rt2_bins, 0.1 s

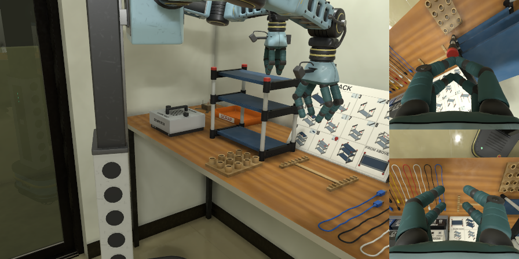R 405 -362 1059, 0 0 -100, -36 93 0, 32, tips 19 -24 131, 19 24 131, -19 24 131, -19 -24 131. L 455 -6 1111, 0 0 -100, 17 98 0, 0, tips 19 7 128, 19 -2 127, -19 -5 128, -19 4 128. Base. Camera -92 -1131 1297, 22 92 -31, 97 -23 1

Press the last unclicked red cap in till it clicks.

0 127 128 128 128 128 128 182 128 128 128 128 128 128 128 128 128 128 128 128 127 128 129 128 128 128 255 128 128 128 128 128 128 128 128 128 128 128 128 128 128 128
